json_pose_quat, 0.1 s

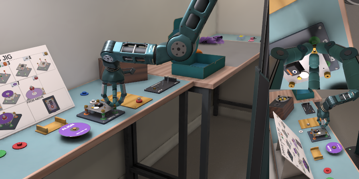R 472 -173 52, 1 0 -100, -8 100 0, 9, tips 0 -11 152, 11 6 152, -12 7 152. Base. Camera 287 1090 543, 8 -94 -32, -100 -7 -3
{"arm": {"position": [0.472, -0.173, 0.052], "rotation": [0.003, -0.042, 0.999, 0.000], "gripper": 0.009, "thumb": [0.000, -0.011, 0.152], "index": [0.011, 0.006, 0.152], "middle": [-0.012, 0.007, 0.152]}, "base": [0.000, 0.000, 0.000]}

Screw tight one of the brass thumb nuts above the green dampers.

{"arm": {"position": [0.473, -0.173, 0.052], "rotation": [0.001, 0.214, 0.977, 0.004], "gripper": 0.000, "thumb": [0.000, -0.005, 0.150], "index": [0.005, 0.002, 0.148], "middle": [-0.005, 0.003, 0.149]}}
